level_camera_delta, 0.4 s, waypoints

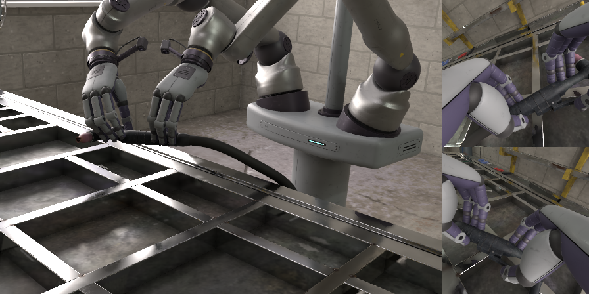R -188 313 1060, 38 91 -18, -23 -10 -97, 40, tips 17 21 137, 25 80 138, 6 75 138, -14 74 134. L -104 308 1025, -18 98 -5, 31 10 95, 21, tips 16 -28 137, 24 -65 138, 6 -65 138, -13 -65 133. Camera 437, 1 30 95, 100 -5 0

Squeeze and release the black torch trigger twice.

R500500500500500500514t499494499i501511500m500513499r499513500 L500499500500500500486t501466488i499518493m500511495r500503499
